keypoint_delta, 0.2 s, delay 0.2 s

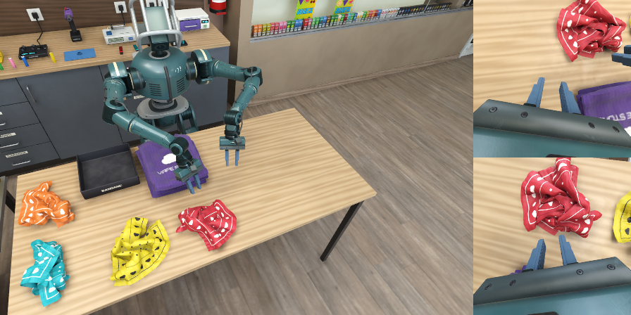R -120 985 760, 30 91 -30, -68 -2 -74, 28. L 34 945 882, 3 92 -40, -100 1 -7, 31. Base. Camera 1102, 4 72 70, 100 -6 0

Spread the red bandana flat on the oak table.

R504506499504499497501500499 L501504500501498496500500500
